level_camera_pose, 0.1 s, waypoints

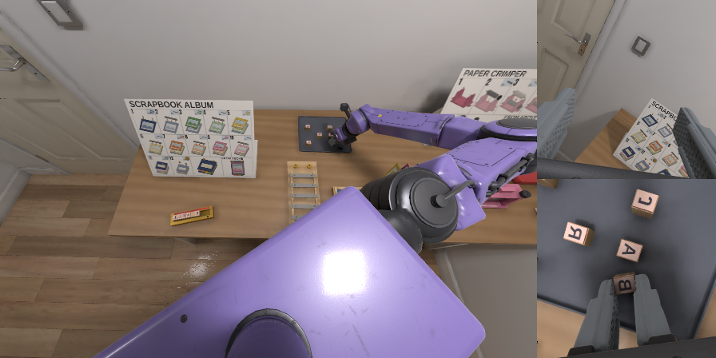R 285 694 516, -13 95 28, 90 0 43, 19. L -518 267 -63, -30 7 95, 90 -32 30, 94. Base. Head -33 64. Camera 1528, 0 90 43, 100 0 0
R571674379487595528590500543019 L371567234470507595590468530094 B500500500 E500500

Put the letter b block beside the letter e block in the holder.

R569664377487595527590500543016 L370567234 B501500500 E501500
